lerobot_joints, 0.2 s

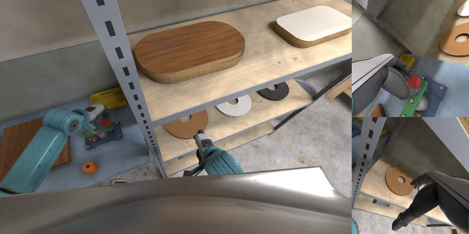R joints -21 12 -36 131 -26 -75 36, 262 -109 127, 0 0 -100, 100 0 0, 96, tips 15 -12 123, 21 106 124, 4 106 125. L joints 4 33 -17 105 22 -59 16, 432 271 109, 0 0 -100, -99 16 0, 28, tips 15 -24 124, 21 -68 125, 4 -66 125. Torso joints 461. Base. Camera 93 -6 701, 49 -4 -87, -9 -100 0
{"right_j1.pos": -21.4, "right_j2.pos": 12.5, "right_j3.pos": -35.7, "right_j4.pos": 130.9, "right_j5.pos": -25.9, "right_j6.pos": -74.5, "right_j7.pos": 36.4, "right_grip.pos": 100, "right_thumb_x.pos": 15.0, "right_thumb_y.pos": -12.0, "right_thumb_z.pos": 123.1, "right_index_x.pos": 21.2, "right_index_y.pos": 105.6, "right_index_z.pos": 124.3, "right_middle_x.pos": 4.0, "right_middle_y.pos": 106.3, "right_middle_z.pos": 125.3, "left_j1.pos": 3.6, "left_j2.pos": 32.5, "left_j3.pos": -17.3, "left_j4.pos": 105.0, "left_j5.pos": 22.3, "left_j6.pos": -59.2, "left_j7.pos": 15.6, "left_grip.pos": 29, "left_thumb_x.pos": 14.7, "left_thumb_y.pos": -23.9, "left_thumb_z.pos": 124.1, "left_index_x.pos": 20.9, "left_index_y.pos": -67.5, "left_index_z.pos": 125.3, "left_middle_x.pos": 4.1, "left_middle_y.pos": -66.3, "left_middle_z.pos": 125.2, "t1.pos": 461.4, "forward.pos": 0.0, "left.pos": 0.0, "turn_left.pos": 0.0}

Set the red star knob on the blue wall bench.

{"right_j1.pos": -21.4, "right_j2.pos": 12.5, "right_j3.pos": -35.7, "right_j4.pos": 130.8, "right_j5.pos": -25.9, "right_j6.pos": -74.5, "right_j7.pos": 36.4, "right_grip.pos": 100, "right_thumb_x.pos": 15.0, "right_thumb_y.pos": -12.0, "right_thumb_z.pos": 123.1, "right_index_x.pos": 21.2, "right_index_y.pos": 105.6, "right_index_z.pos": 124.3, "right_middle_x.pos": 4.0, "right_middle_y.pos": 106.3, "right_middle_z.pos": 125.3, "left_j1.pos": 4.2, "left_j2.pos": 34.0, "left_j3.pos": -15.7, "left_j4.pos": 107.5, "left_j5.pos": 23.6, "left_j6.pos": -62.3, "left_j7.pos": 16.5, "left_grip.pos": 14, "left_thumb_x.pos": 17.1, "left_thumb_y.pos": -49.6, "left_thumb_z.pos": 116.1, "left_index_x.pos": 20.2, "left_index_y.pos": -50.8, "left_index_z.pos": 120.2, "left_middle_x.pos": 4.0, "left_middle_y.pos": -56.6, "left_middle_z.pos": 121.9, "t1.pos": 461.5, "forward.pos": -0.1, "left.pos": 0.0, "turn_left.pos": 0.0}
